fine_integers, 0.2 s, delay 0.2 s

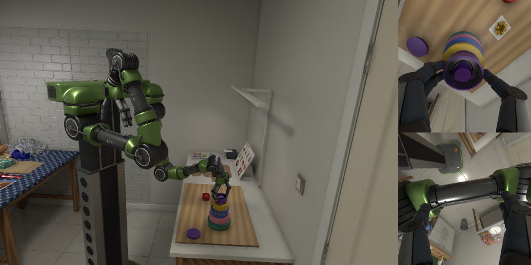R 272 -206 1519, 0 0 -100, 100 0 0, 126, tips 0 -75 146, 12 74 147, -12 74 147. L 523 331 1001, 2 -1 -100, 41 91 0, 63, tips 0 39 145, 12 -41 147, -12 -42 147. Base. Camera 1042 -834 1742, -49 83 -27, 85 52 4
27158,-20566,151920,-22206,-22207,26,12610,0,-7484,14560,1151,7362,14675,-1151,7362,14675,52272,33134,100069,6610,30523,-56,6350,0,3923,14542,1151,-4109,14655,-1152,-4165,14651,0,0,0

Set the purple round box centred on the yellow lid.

27168,-20598,151914,-22203,-22203,30,12610,0,-7483,14560,1151,7360,14675,-1152,7360,14675,52184,33087,99841,6615,30527,-52,6984,0,4339,14551,1152,-4464,14655,-1152,-4514,14653,-3,11,-2
